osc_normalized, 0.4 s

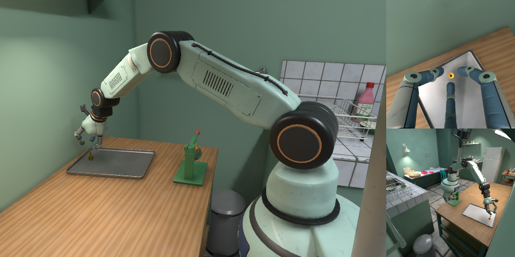R 700 -312 905, 49 -21 -84, -73 -62 -27, 32, tips 0 -24 147, 21 12 146, -21 12 147. Base. Camera 137 503 1324, 15 -92 -36, -98 -17 4

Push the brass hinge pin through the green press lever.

[0.001, -0.003, -0.060, 0.000, 0.000, 0.000, 0.65, 0.000, 0.036, -0.007, -0.030, -0.019, -0.013, 0.034, -0.022, -0.016, 0.000, 0.000, 0.000]
